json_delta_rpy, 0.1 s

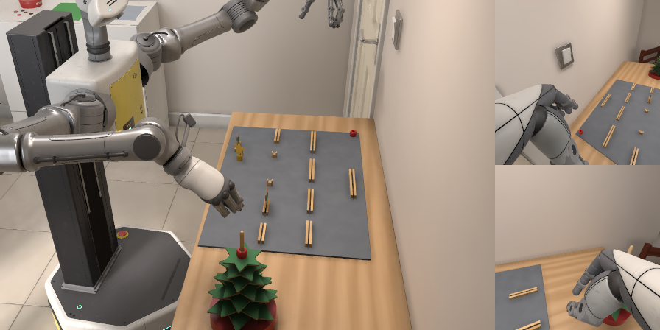R 535 -436 182, 30 39 -87, 82 -57 3, 4, tips 16 36 134, 17 65 135, 7 47 80, -11 43 71. L 639 331 350, -22 -37 -90, -86 52 0, 104, tips 9 10 133, 25 -112 135, 6 -113 135, -11 -113 131. Base. Camera 749 -1334 893, -16 82 -55, 98 19 -1

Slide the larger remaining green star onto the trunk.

{"right": {"position": {"x": 3.4, "y": 23.9, "z": -9.3}, "rotation": {"roll": -0.1, "pitch": -0.2, "yaw": 4.4}, "grip": 0.06, "thumb": {"thumb_x": -0.5, "thumb_y": -3.0, "thumb_z": 1.1}, "index": {"index_x": -0.5, "index_y": 3.6, "index_z": 0.8}, "middle": {"middle_x": 0.0, "middle_y": 0.2, "middle_z": 2.0}, "ring": {"ring_x": -0.5, "ring_y": -0.4, "ring_z": 1.6}}}
